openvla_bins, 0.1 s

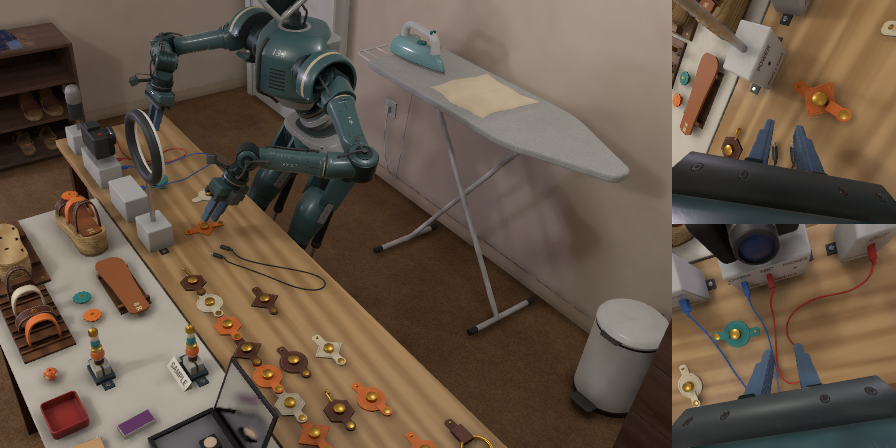R -576 -314 2220, -29 86 43, -56 -51 65, 29. L -342 -20 1913, -54 75 39, 56 -3 83, 28. Base. Camera 1211, 5 -81 -59

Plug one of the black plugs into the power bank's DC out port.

128 128 128 128 128 128 67 134 131 124 139 125 119 64 128 128 128
